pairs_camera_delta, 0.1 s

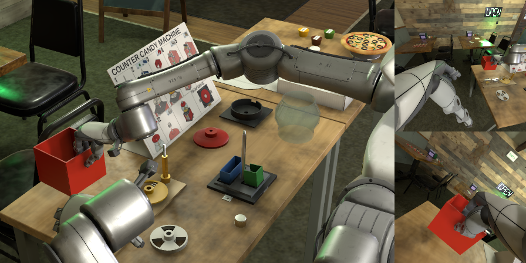R -297 76 1645, -29 71 64, -83 -52 19, 0, tips 17 41 134, 19 56 135, 6 55 135, -11 53 131. L -151 161 1049, 22 44 87, 91 22 -34, 104, tips 9 10 133, 25 -112 135, 6 -113 135, -11 -113 131. Base. Camera 1092, 0 -84 -54

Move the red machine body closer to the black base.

R: position x=+0 y=-3 z=-2 rotation rx=+0.1 ry=-0.2 rz=+0.3 thumb thumb_x=+1 thumb_y=+29 thumb_z=-13 index index_x=+2 index_y=-20 index_z=-9 middle middle_x=+0 middle_y=-8 middle_z=-4 ring ring_x=+0 ring_y=-3 ring_z=-1 | L: position x=+0 y=+0 z=+0 thumb thumb_x=+0 thumb_y=+0 thumb_z=+0 middle middle_x=+0 middle_y=+0 middle_z=+0 | base forward=+0 left=+0 turn_left=+0.0
